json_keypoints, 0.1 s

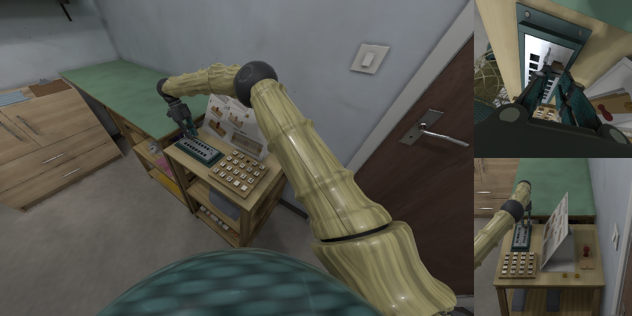R 811 173 64, -28 -32 -91, 74 -67 1, 21. Head -5 46. Camera 131 -7 562, 70 -6 -71, -8 -100 0
{"arm": {"points": [844.7, 211.1, 172.7, 796.0, 186.9, 63.8, 826.4, 159.2, 64.1]}, "head": [-0.083, 0.795]}

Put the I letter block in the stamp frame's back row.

{"arm": {"points": [843.7, 211.2, 167.5, 798.8, 183.6, 58.5, 822.0, 162.5, 58.8]}}
